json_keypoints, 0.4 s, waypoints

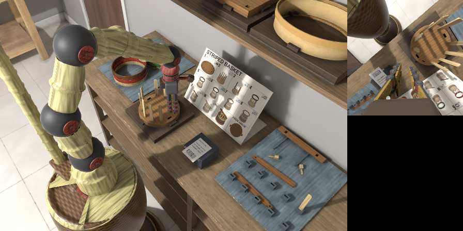R 461 0 218, -1 -1 -100, 67 74 -1, 22. Base. Camera -149 -652 1223, 44 47 -77, 70 -71 -3
{"arm": {"points": [461.3, 0.7, 337.6, 446.5, -15.6, 217.8, 474.7, 15.5, 217.4]}, "base": [0.0, 0.0, 0.000]}

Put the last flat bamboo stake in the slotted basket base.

{"arm": {"points": [476.8, -143.3, 330.7, 459.0, -157.7, 211.0, 493.2, -133.3, 210.4]}}
